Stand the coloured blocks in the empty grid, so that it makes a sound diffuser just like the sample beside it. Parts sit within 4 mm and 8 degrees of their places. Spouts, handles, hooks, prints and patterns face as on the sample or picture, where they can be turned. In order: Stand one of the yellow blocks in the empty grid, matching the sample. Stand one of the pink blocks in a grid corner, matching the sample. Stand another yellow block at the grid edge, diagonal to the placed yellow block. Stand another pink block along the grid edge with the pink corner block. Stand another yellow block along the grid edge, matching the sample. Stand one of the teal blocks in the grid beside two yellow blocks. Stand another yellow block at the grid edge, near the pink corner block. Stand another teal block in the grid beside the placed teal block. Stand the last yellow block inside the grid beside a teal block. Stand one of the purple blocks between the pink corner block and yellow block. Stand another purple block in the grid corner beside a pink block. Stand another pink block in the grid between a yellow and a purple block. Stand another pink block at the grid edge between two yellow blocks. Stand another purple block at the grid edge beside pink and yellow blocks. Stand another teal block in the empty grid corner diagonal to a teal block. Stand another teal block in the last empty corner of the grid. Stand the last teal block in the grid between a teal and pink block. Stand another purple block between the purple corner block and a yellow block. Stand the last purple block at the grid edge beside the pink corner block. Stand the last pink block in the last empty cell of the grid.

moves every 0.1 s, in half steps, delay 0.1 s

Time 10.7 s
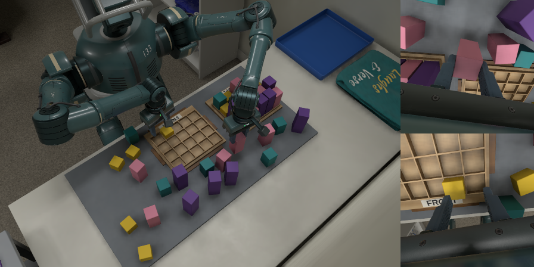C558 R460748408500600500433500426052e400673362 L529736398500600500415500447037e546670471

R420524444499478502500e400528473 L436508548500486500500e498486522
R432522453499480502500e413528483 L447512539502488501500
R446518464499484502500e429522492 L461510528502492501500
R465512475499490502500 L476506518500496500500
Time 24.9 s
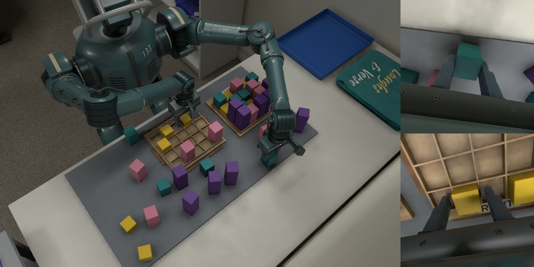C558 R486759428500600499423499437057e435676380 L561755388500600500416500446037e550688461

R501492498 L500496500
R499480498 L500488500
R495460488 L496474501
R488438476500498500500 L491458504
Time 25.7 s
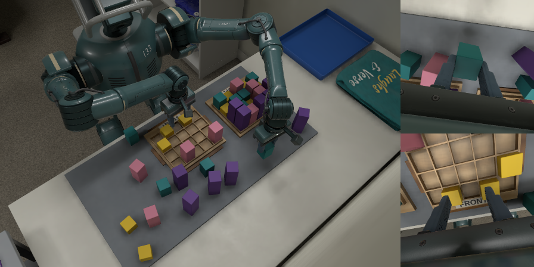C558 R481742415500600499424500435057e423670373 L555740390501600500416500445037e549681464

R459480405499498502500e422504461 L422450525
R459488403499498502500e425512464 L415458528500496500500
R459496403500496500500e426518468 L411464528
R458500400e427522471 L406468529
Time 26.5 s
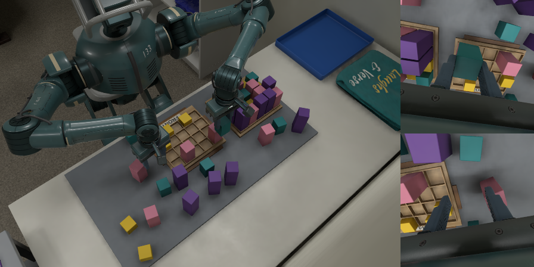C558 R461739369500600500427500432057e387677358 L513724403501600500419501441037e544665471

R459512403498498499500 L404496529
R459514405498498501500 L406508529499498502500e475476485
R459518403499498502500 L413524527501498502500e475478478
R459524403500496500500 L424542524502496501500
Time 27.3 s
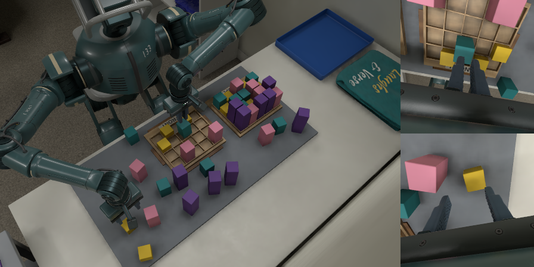C558 R445750330500600501430500429057e374688355 L485736412501600500422500438002e536661462

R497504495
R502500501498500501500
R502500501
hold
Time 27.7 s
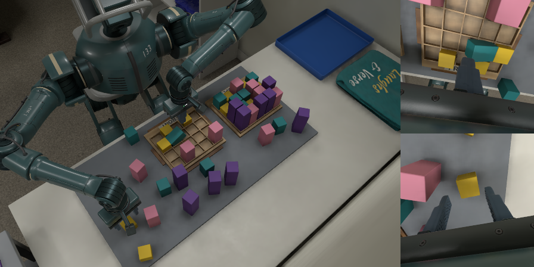C558 R445751329499600500430499429057e374688355 L485737412500600500422500438000e537661462

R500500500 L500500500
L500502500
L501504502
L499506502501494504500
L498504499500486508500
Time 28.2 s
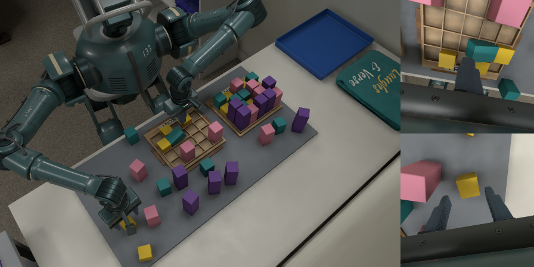C558 R445751329499600500430499429057e374688355 L485738412500600500422500437000e537662462

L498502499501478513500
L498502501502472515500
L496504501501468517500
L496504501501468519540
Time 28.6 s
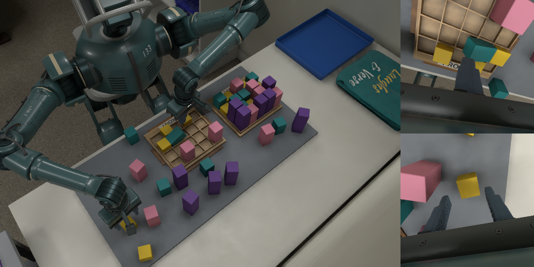C558 R445751329499600500430499429057e374688355 L484739412490599500435493424000e540664464

L496502501503468520540e518510524
L496502499503468520540
L496502499501468519540
L496504499501468519535
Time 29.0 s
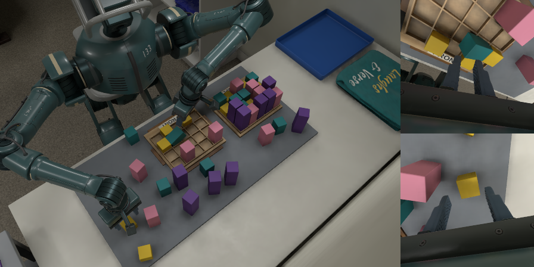C558 R445751329499600500430499429057e374688355 L483739412474596496460486409031e545668470

L496502499501468519500
L496502499501468517500
L496502499501468517500
L497502497503468520500e511508526
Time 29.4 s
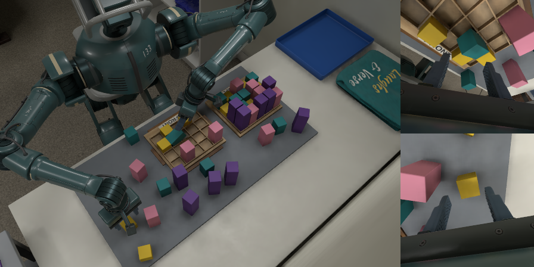C558 R445751329499600500430499429057e374688355 L482740412463592489486482403057e548671475

L497502497503468520500
L497500497501468517500
L499500498501468519500
L499502496501468519500
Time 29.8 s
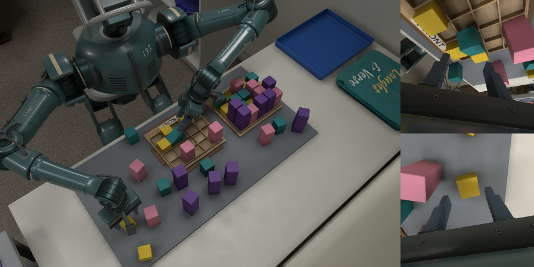C558 R445751329499600500430499429057e374688355 L482740411453586479513484402057e550673481

L499502496501468517500
L497500497501470517500
L499502498501470519500
L499502496501468519500
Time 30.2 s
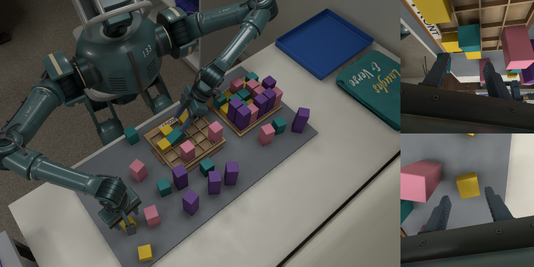C558 R445751329499600500430499429057e374688355 L481741411448579468538488408057e552676487

L499500496501468517500e506514523
L499500498501470517500
L501502498502474515500e510522517
L501502496501478513500e511526513
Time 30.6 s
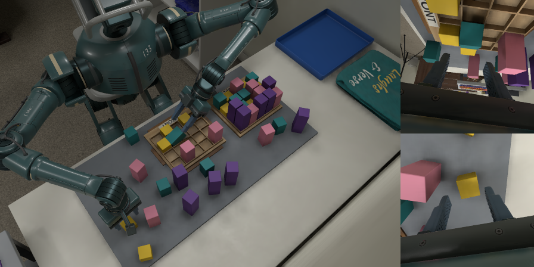C558 R445751329499600500430499429057e374688355 L481741410447573457559496420057e554679491

L501504498500488508500
L500506500501496502500e504514501
Le502510499
hold
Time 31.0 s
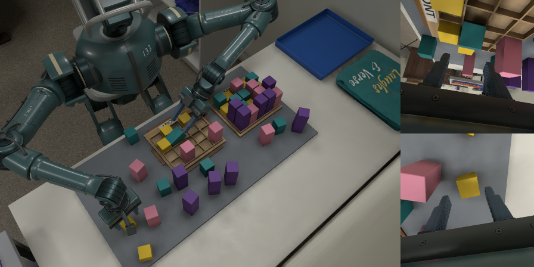C558 R445751329499600500430499429057e374688355 L481742410447571454564498423057e555683492

hold
L501508498499500502500
L501520498
L502540501498500501500e507526492
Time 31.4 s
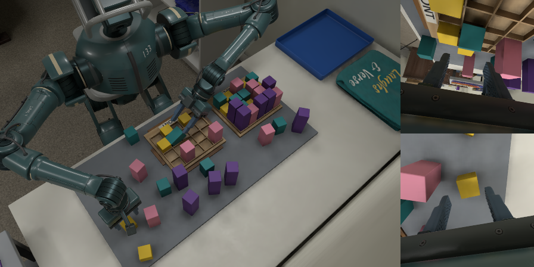C558 R445751329499600500430499429057e374688355 L481743409446570454564499423057e555683492

L500554500e515544492
L500546500e511542491
L500532500500498500500e506526493
L500516500e500510494
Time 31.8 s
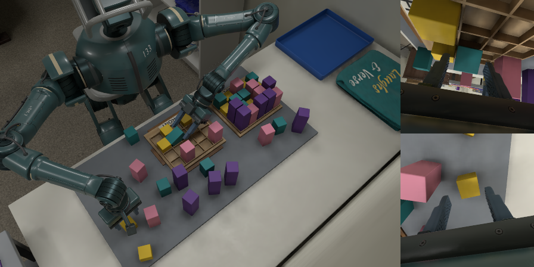C558 R445751329499600500430499429057e374688355 L481753409446570453564498423057e557692490

hold
hold
hold
L500500500500500500460
L500500500500500500460
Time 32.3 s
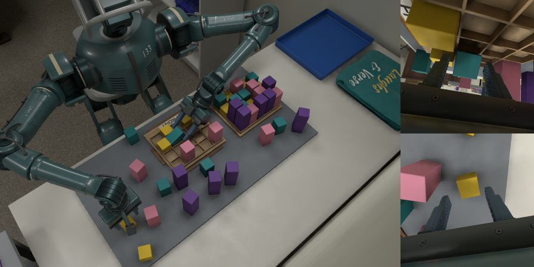C558 R445751329499600500430499429057e374688355 L481754409446570453564498424056e557692490

L500500500500500500460
L500500500500500500460
L500500500500500500462
hold
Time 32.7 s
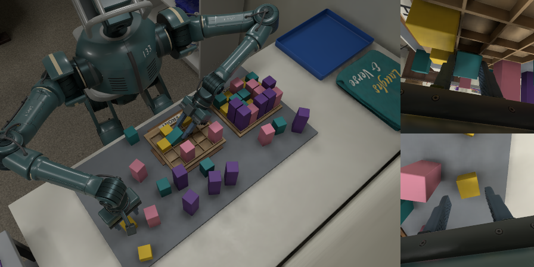C558 R445751329499600500430499429057e374688355 L481754409446570453564498424037e557692490

hold
L500490500
L500478500
R500502500 L500456500
L500440500500502500500
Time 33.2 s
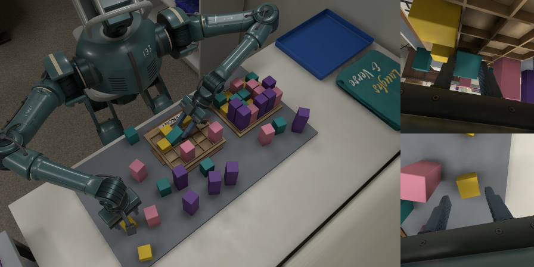C558 R445751329499600500430499429057e374688355 L481751409446570453564498424037e557690491

R498502499 L499444502499506496500
R499502498 L498456499498510491500
R499504498 L498472499498518485500
R500504500 L500486500498524479500e492472477
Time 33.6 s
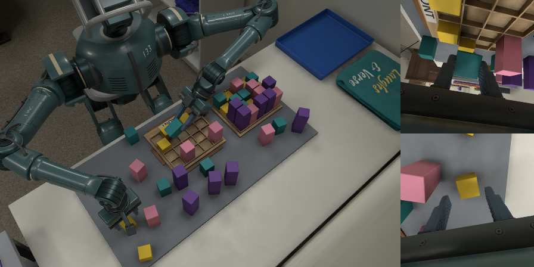C558 R444751329499600500430499429057e374689355 L481739410447572456560494420037e556687492

R500504500 L499490502499526475500e491470473
R499504498 L499492502497526474500e491474474
R499504498 L499492502497528474500
R500502500 L498492499497528474500
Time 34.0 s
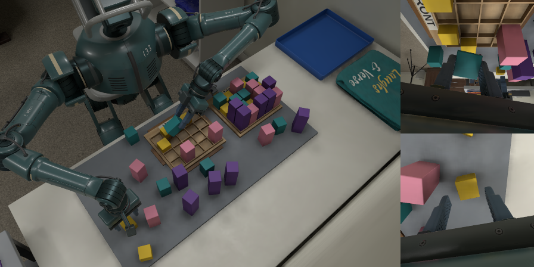C558 R444752329499600500430499429057e374689355 L481737410454581464540484410037e554681486

R500502500 L498492499499526475500
R501504498 L498492499499526475500
L497492497497526474500
R500502500 L497494497497528474500
